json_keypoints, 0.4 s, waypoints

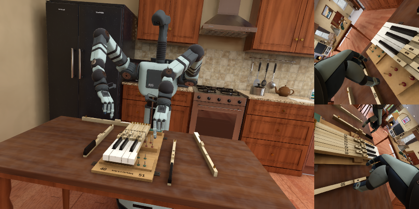R 512 -178 127, 0 1 -100, 71 70 0, 43, tips 12 1 104, 13 77 105, 6 36 62, -8 33 56. L 620 81 112, -2 -1 -100, -100 -1 2, 42, tips 12 -2 104, 12 -77 105, 6 -37 61, -9 -33 55. Base. Camera 1372 159 410, -97 -11 -23, -14 99 10
{"right": {"points": [512.1, -178.6, 247.3, 489.5, -199.9, 127.2, 534.1, -155.7, 127.4], "thumb": [12.2, 1.1, 104.3], "index": [12.7, 77.0, 105.2], "middle": [5.6, 36.1, 62.0], "ring": [-7.9, 33.2, 55.6]}, "left": {"points": [622.2, 81.6, 232.5, 589.4, 80.8, 113.0, 651.3, 81.1, 112.0], "thumb": [12.2, -2.1, 104.5], "index": [12.3, -76.6, 105.4], "middle": [5.6, -36.6, 61.2], "ring": [-8.5, -33.4, 55.3]}, "base": [0.0, 0.0, 0.000]}

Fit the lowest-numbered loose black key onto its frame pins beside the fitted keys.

{"right": {"points": [512.2, -178.3, 247.4, 489.8, -199.5, 127.3, 534.0, -155.6, 127.5], "thumb": [12.7, 1.4, 104.3], "index": [12.7, 77.2, 105.1], "middle": [5.6, 36.2, 60.8], "ring": [-7.9, 32.7, 55.0]}, "left": {"points": [644.0, 157.7, 209.9, 610.3, 156.2, 90.5, 673.6, 157.4, 89.4], "thumb": [12.3, -1.9, 104.4], "index": [12.2, -77.3, 105.3], "middle": [5.6, -36.5, 62.7], "ring": [-8.5, -32.8, 54.7]}, "base": [-0.8, 0.1, 0.000]}
